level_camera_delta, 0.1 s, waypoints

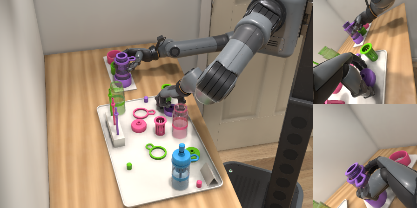R -142 1093 1562, -57 25 -78, -81 0 59, 51, tips 17 13 124, 27 80 125, 6 80 124, -13 40 62. L 57 1158 1370, 0 100 0, 83 0 -56, 65, tips 17 -6 124, 27 -88 125, 6 -88 125, -13 -40 66. Camera 1183, 0 64 77, 100 0 0

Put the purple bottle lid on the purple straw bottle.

R501500500501500500485t502530494i499485498m500486497r500500498 L499500501500500501501t500500500i500500500m500500500r500500499
